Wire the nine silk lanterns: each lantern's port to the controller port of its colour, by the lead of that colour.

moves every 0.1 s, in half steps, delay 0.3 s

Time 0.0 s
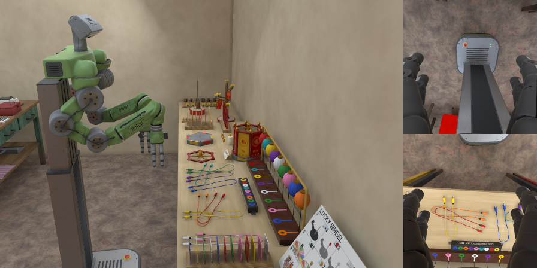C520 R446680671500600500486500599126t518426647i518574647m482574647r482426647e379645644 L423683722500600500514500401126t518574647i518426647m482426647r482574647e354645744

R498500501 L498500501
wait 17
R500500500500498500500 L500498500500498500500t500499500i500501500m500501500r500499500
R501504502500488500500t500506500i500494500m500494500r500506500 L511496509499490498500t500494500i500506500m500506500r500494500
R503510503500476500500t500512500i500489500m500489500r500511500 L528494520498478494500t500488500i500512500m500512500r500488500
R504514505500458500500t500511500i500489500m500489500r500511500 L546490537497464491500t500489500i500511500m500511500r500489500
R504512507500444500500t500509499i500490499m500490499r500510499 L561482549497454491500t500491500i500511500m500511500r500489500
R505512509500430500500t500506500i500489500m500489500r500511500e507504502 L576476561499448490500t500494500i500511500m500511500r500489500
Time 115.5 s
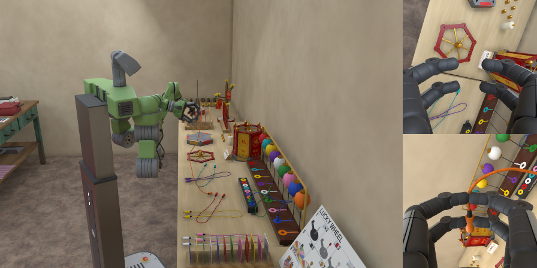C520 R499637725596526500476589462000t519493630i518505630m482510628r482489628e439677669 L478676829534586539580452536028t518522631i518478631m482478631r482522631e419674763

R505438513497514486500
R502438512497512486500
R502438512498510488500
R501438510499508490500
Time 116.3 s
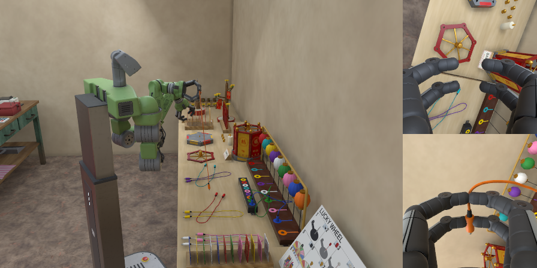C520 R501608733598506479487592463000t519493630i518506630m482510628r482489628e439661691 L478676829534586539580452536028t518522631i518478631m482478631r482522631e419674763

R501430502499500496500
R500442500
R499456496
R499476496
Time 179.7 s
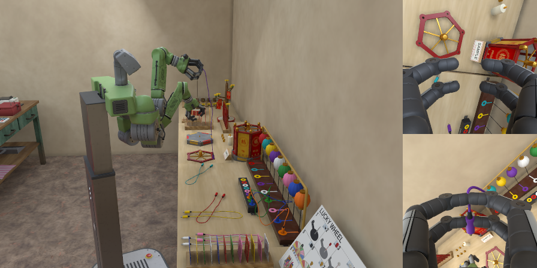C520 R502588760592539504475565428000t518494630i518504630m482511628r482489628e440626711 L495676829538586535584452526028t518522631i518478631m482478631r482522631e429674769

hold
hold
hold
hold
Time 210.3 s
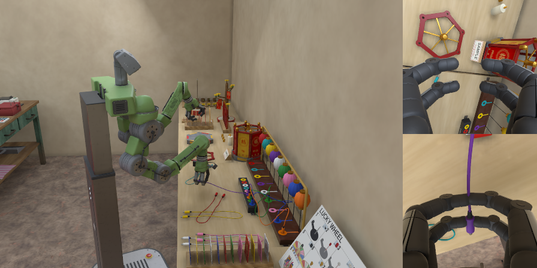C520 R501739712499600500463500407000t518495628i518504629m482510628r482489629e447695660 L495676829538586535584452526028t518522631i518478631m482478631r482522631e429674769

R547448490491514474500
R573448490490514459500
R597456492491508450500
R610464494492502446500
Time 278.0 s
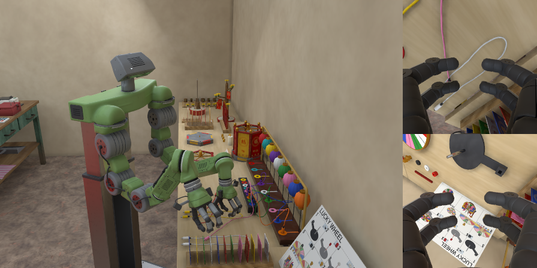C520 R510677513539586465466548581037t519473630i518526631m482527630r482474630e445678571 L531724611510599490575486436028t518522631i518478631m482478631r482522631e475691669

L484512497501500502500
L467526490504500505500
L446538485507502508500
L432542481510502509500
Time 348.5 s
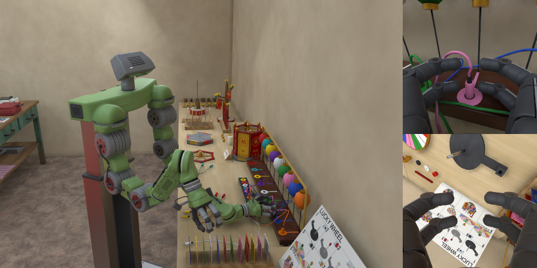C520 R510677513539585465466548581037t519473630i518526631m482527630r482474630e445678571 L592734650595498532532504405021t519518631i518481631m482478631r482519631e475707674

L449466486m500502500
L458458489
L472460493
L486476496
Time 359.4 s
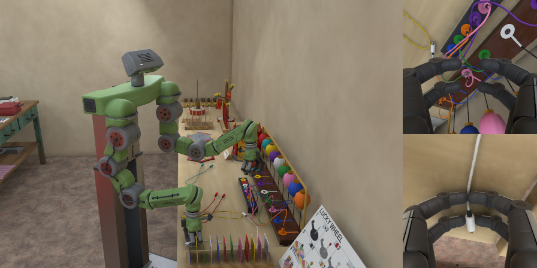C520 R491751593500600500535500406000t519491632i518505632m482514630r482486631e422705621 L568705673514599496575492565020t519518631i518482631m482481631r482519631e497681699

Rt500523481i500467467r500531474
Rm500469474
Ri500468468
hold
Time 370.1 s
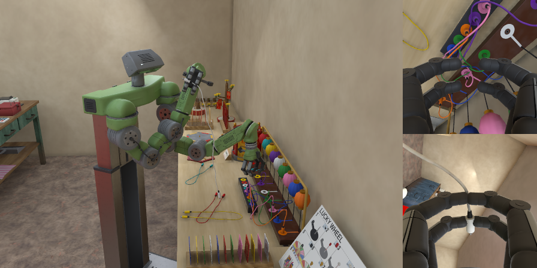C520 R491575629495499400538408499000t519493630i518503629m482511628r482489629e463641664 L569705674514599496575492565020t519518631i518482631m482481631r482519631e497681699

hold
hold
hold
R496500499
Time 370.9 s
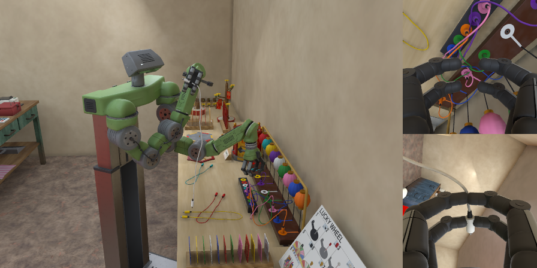C520 R491576628495499400538408498000t519493630i518503629m482511628r482489629e463641664 L569705674514599496575492565020t519518631i518482631m482481631r482519631e497681699

hold
hold
hold
hold
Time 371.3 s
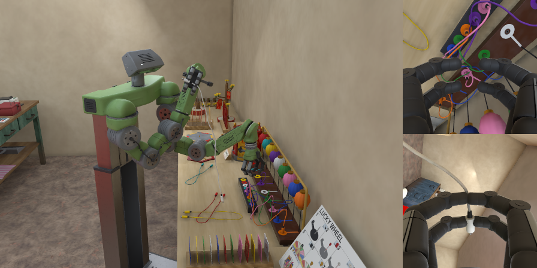C520 R491576628495499400538408499000t519493630i518503629m482511628r482489629e463641664 L569705674514599496575492565020t519518631i518482631m482481631r482519631e497681699

hold
hold
hold
hold
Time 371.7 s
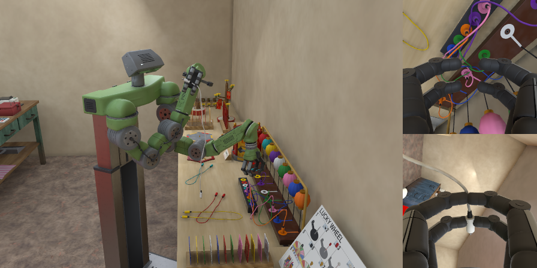C520 R491576628495499400538408499000t519493630i518503629m482511628r482489629e463641664 L569705674514599496575492565020t519518631i518482631m482481631r482519631e497681699

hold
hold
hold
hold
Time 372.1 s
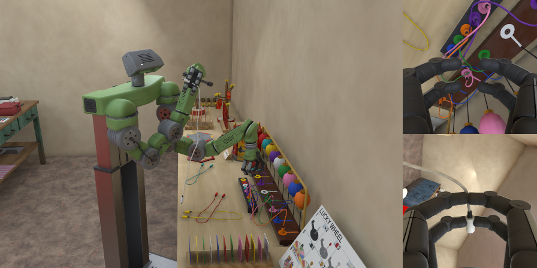C520 R491576628495499400538408499000t519493630i518503629m482511628r482489629e463641664 L569705674514599496575492565020t519518631i518482631m482481631r482519631e497681699

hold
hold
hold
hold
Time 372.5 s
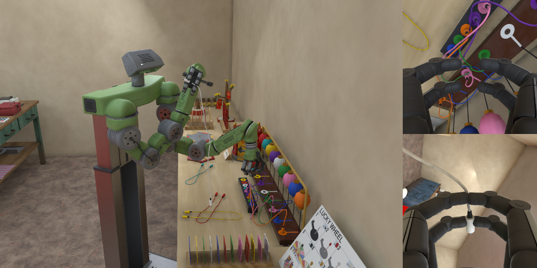C520 R491576628495499400538408499000t519493630i518503629m482511628r482489629e463641664 L569705674514599496575492565020t519518631i518482631m482481631r482519631e497681699

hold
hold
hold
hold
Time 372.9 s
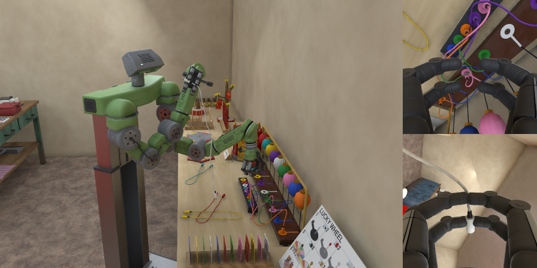C520 R491576628495499400538408499000t519493630i518503629m482511628r482489629e463641664 L569705674514599496575492565020t519518631i518482631m482481631r482519631e497681699

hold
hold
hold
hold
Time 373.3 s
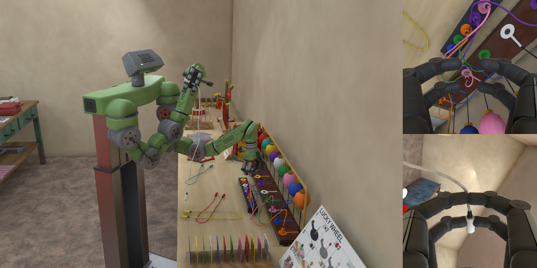C520 R491576628495499400538408499000t519493630i518503629m482511628r482489629e463641664 L569705674514599496575492565020t519518631i518482631m482481631r482519631e497681699

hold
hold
L500490500499496496500
L504480501497492491500
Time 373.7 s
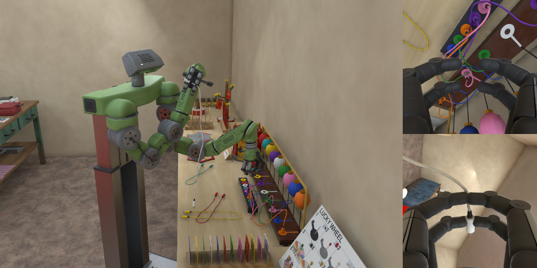C520 R491576628495499400538408499000t519493630i518503629m482511628r482489629e463641664 L569705674514599496575492565020t519518631i518482631m482481631r482519631e497681699

L510464499495492485500
L513450494492494482500
L510446492491496486500
L504456494495498491500
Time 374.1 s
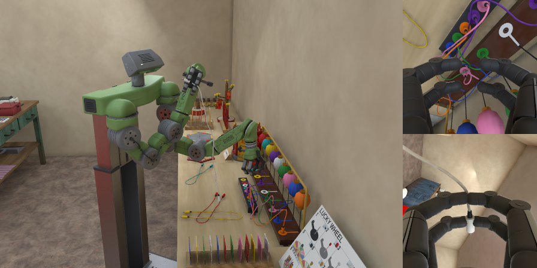C520 R491576628495499400538408499000t519493630i518503629m482511628r482489629e463641664 L569703674517598495573491568020t519518631i518482631m482481631r482519631e497681699

L501474497498500494500
L499490498
hold
hold
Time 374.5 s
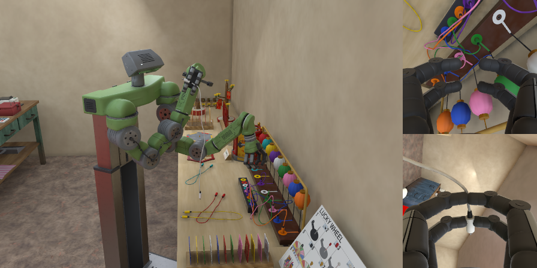C520 R491576628495499400538408499000t519493630i518503629m482511628r482489629e463641664 L572693673527596491570487571020t519518631i518482631m482481631r482519631e498680699

hold
hold
hold
hold
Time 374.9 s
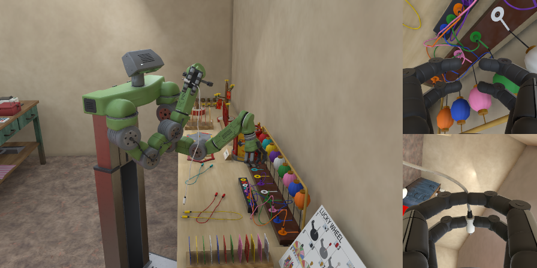C520 R491576628495499400538408499000t519493630i518503629m482511628r482489629e463641664 L573692672528596490570487571020t519518631i518482631m482481631r482519631e498680699

hold
B500501501
B499503507
B498507517
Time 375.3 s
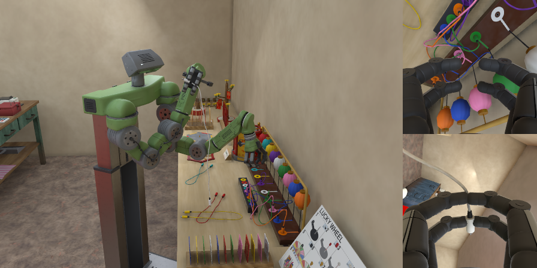C520 R491576628495499400538408499000t519493630i518503629m482511628r482489629e463641664 L573692672528596490570487571020t519518631i518482631m482481631r482519631e498680699

B497511528
B496515537
B494518547
B493522556
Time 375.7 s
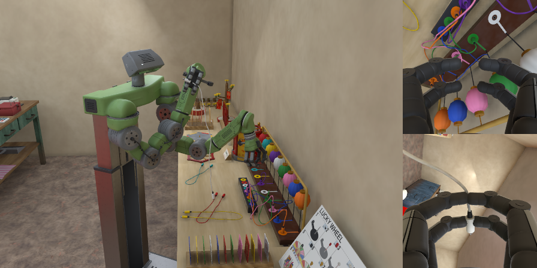C520 R492576630497500400538408499000t519493630i518503629m482511628r482489629e463641666 L573692677528596491568486572020t519518631i518482631m482481631r482519631e498680702

B492525563
B492527569
B491529574
B490530577
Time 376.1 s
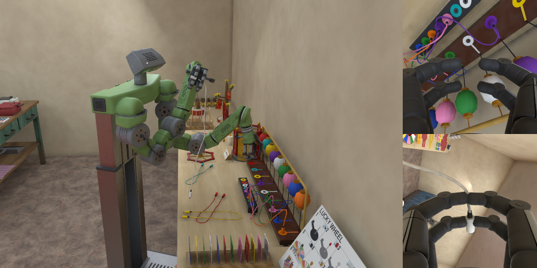C520 R499576649511500401538408504000t519493630i518503629m482511628r482489629e465641680 L573692706529596495558487581020t519518631i518482631m482481631r482519631e494680720

B489531580
B489531580
B490531580
B490530578
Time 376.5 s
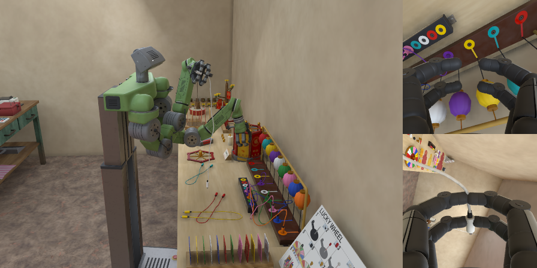C520 R505576680532499405536408513000t519493630i518503629m482511628r482489629e465641703 L564692751529596501539487591020t519518631i518482631m482481631r482519631e484680748

B490529575
B491527569
B492524562
B493522556
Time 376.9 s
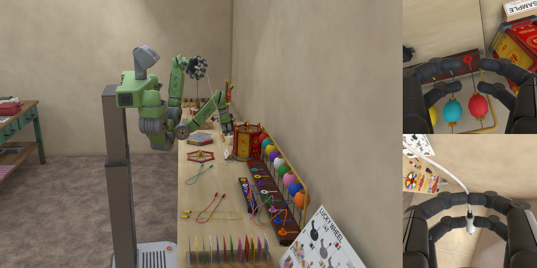C520 R502576715553499415532408521000t519493630i518503629m482511628r482489629e458641727 L543692798528596508516487598020t519518631i518482631m482481631r482519631e467680776

B495518547
B496515538
R502500495 B497511528
B498507517
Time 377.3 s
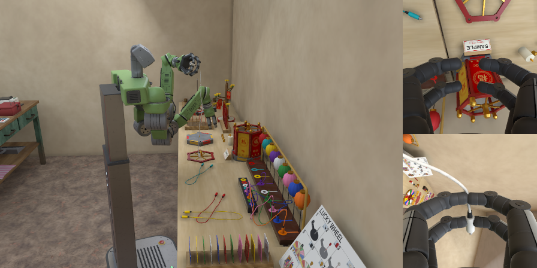C520 R495576738567499426528408526000t519493630i518503629m482511628r482489629e449641745 L521692827527596513499487599020t519518631i518482631m482481631r482519631e448680794

B499502507
hold
hold
hold
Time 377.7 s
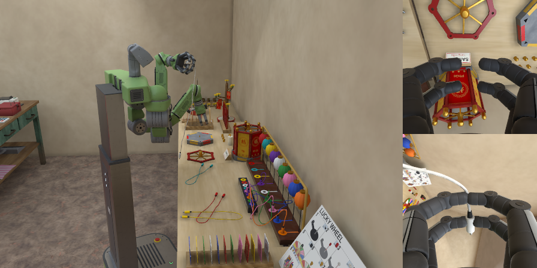C520 R489576753575499434525408529000t519493630i518503629m482511628r482489629e443641752 L505692844525596516488487598020t519518631i518482631m482481631r482519631e438680801

hold
hold
hold
hold
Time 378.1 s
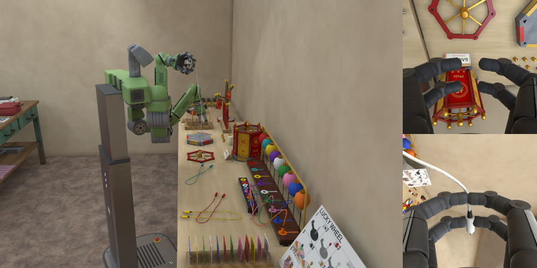C520 R489576752575500434525408529000t519493630i518503629m482511628r482489629e443641752 L505692843525596516488487598020t519518631i518482631m482481631r482519631e438680801

hold
hold
hold
hold
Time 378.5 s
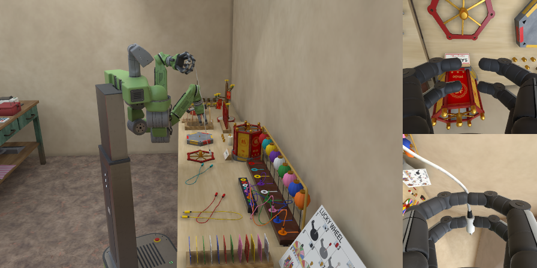C520 R489576753575499434525408529000t519493630i518503629m482511628r482489629e443641752 L505692844525596516488487598020t519518631i518482631m482481631r482519631e438680801

hold
hold
hold
hold
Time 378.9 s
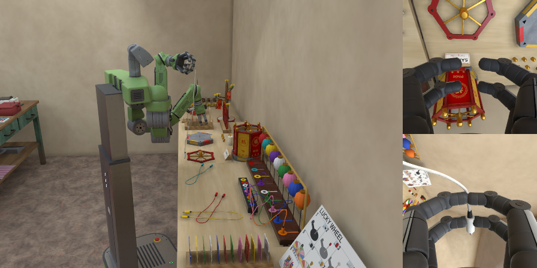C520 R489576752575499434525408529000t519493630i518503629m482511628r482489629e443641752 L505692844525596516488487598020t519518631i518482631m482481631r482519631e438680801

hold
hold
hold
hold
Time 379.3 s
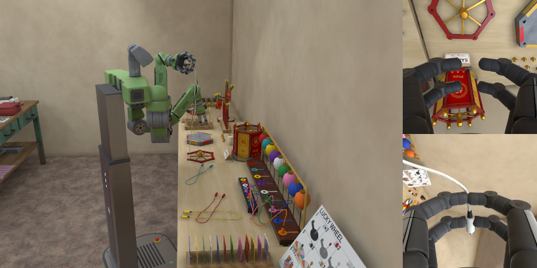C520 R489576752575499434525408529000t519493630i518503629m482511628r482489629e443641752 L505692844525596516488487598020t519518631i518482631m482481631r482519631e438680801

R510500480498500501500
R523504462491502503500
R527526457473504514500
R527550461453506523500
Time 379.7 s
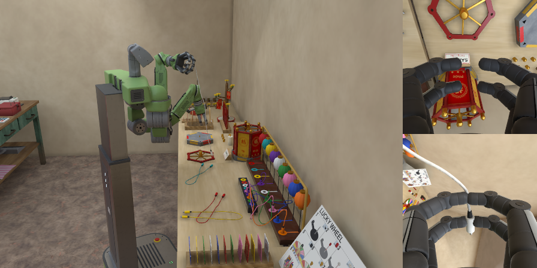C520 R489576752575499434525408529000t519493630i518503629m482511628r482489629e443641752 L505692844525596516488487598020t519518631i518482631m482481631r482519631e438680801

R526572466436504530500
R523586469428502535500
R521594469424500537500
R522596471421496535500
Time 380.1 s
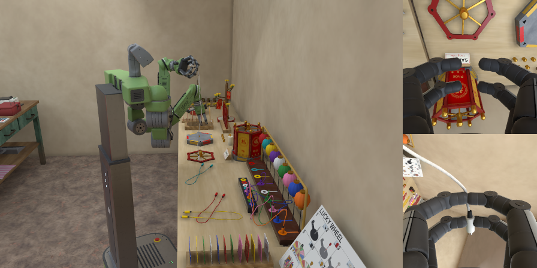C520 R495581745574493433534418546000t519493630i518503629m482511628r482489629e447651746 L505692844525596516488487598020t519518631i518482631m482481631r482519631e438680801

R524594473423500535500
R529592473423506535500
R533590474423512535500e499562399 Le502498499
R537586472422516533500
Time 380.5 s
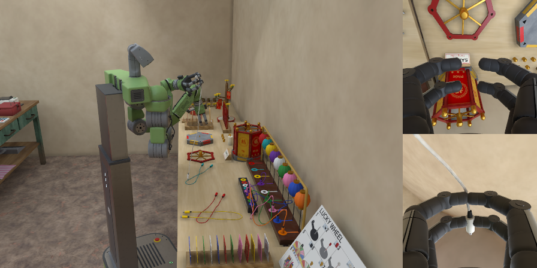C520 R500600740578475443547465581000t519493630i518503629m482511628r482489629e448674725 L505692844525596516488487598020t519518631i518482631m482481631r482519631e438680801

R541582471422520533500
R543578471425522534500
R547576469427524534500
R550574468428528535500
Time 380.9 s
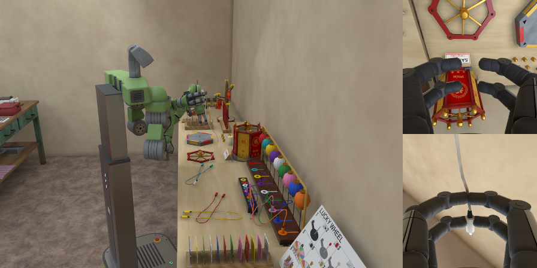C520 R508618735582464455555526580000t519493630i518503629m482511628r482489629e448687702 L505692843525596516488487598020t519518631i518482631m482481631r482519631e438680801

R554572467428530537500
R559570467430530537500
R562570466433532538500
R565568463434534542500
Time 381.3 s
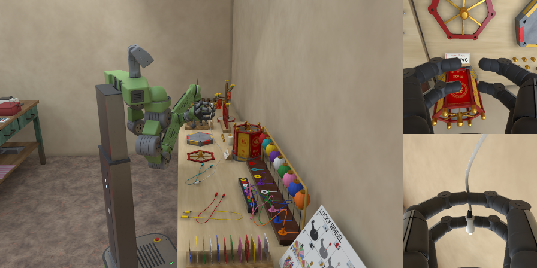C520 R518635728584461462553574541000t519493630i518503629m482511628r482489629e444690685 L505692843525596516488487598020t519518631i518482631m482481631r482519631e438680801

R569570461435532545500
R576570461438532547500
R579572460438530549500
R585574458440530552500
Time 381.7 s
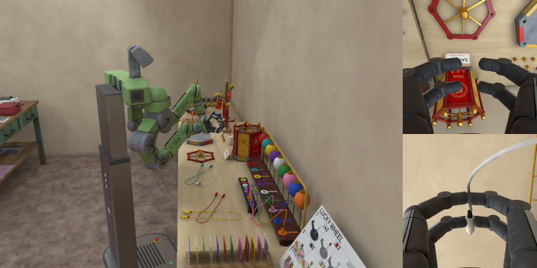C520 R532650721585465461532594485000t519493630i518503629m482511628r482489629e441689681 L505692843525596516488487598020t519518631i518482631m482481631r482519631e438680801

R591578456443528556500
R593580456445526557500
R593584456450524557500
R591588458454520556500
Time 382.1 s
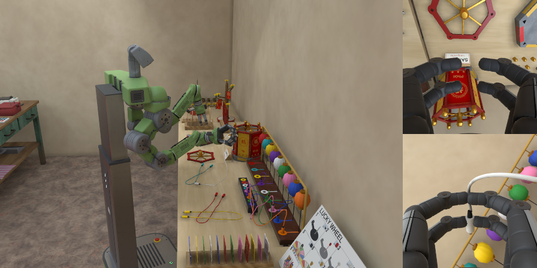C520 R550666713586475455491579440000t519493630i518503629m482511628r482489629e442689686 L505692843525596516488487598020t519518631i518482631m482481631r482519631e438680801

R588592461459514554500i500468469
R585598464465510552500
R576606470474508543500
R565610474482506534500
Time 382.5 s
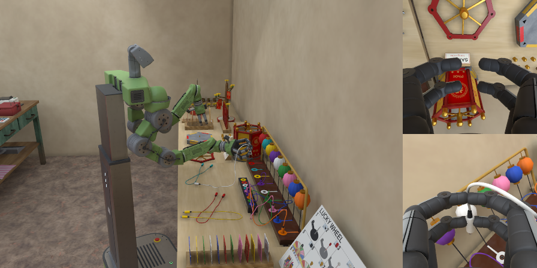C520 R570685703583490446453540421000t519493630i518503630m482511628r482489629e453689695 L505692843525596516488487598020t519518631i518482631m482481631r482519631e438680801

R547602482490502520500
R530586490
R516564497
R504544501
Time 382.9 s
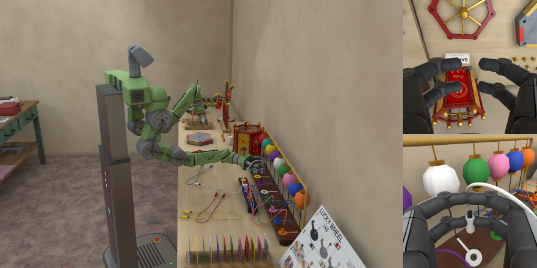C520 R586708696580503440440505420000t519492630i518503630m482511628r482489629e468690701 L505692843525596516488487598020t519518631i518482631m482481631r482519631e438680801

R500522500
hold
hold
R498498501
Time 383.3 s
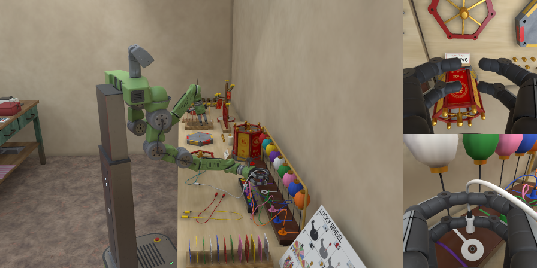C520 R591724695580505440440502420000t519492630i518503630m482511628r482489629e474694703 L505692843525596516488487598020t519518631i518482631m482481631r482519631e438680801

hold
hold
R498498501
R499496503
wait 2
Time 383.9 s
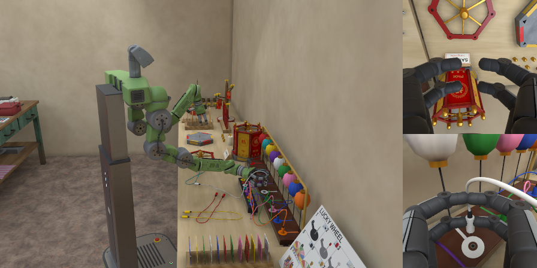C520 R591725695580505440440502420000t519492630i518503630m482511628r482489629e474694703 L505692843525596516488487598020t519518631i518482631m482481631r482519631e438680801

hold
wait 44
R497516497
R494534494
R494534496
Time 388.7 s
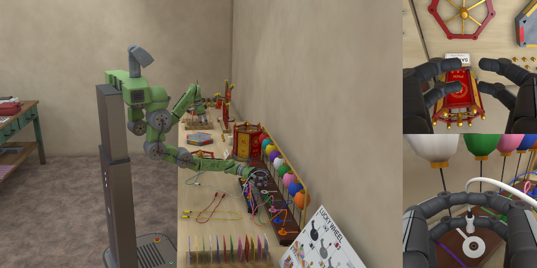C520 R591724695580505440440502420000t519492630i518503630m482511628r482489629e475694703 L505692843525596516488487598020t519518631i518482631m482481631r482519631e438680801

R497524499
R497518499
R497514499
R497512499
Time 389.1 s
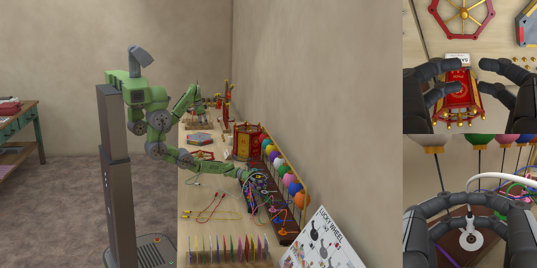C520 R590730695580505440440502420000t519492630i518503630m482511628r482489629e475695703 L505692843525596516488487598020t519518631i518482631m482481631r482519631e438680801

R498514501
R496520501
R496526501
R497524499
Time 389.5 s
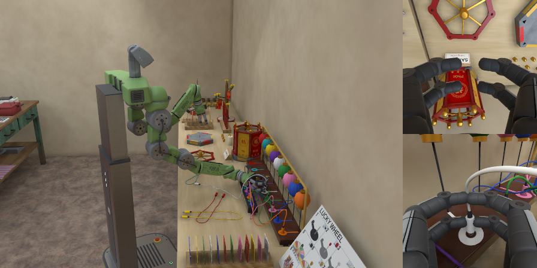C520 R590733695580505440440502420000t519492630i518503630m482511628r482489629e476696704 L505692843525596516488487598020t519518631i518482631m482481631r482519631e438680801

R497518499
hold
hold
R497512499
